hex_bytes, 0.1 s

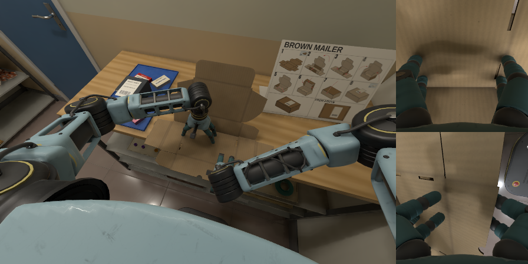R 91 565 178, 12 91 40, -25 42 -87, 55, tips 19 -35 118, 19 36 118, -19 36 118, -19 -35 118. L 5 551 344, 0 100 1, -96 0 28, 112, tips 19 66 131, 19 -67 131, -19 -67 131, -19 66 131. Base. Head 17 57. Camera 1425, 0 84 54, 100 0 0

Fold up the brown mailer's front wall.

7FD78A78C7E28037FE84180080080080080080080080080080080080080080080080080080015B80080080080080080080080D7FC800800800800800800800800
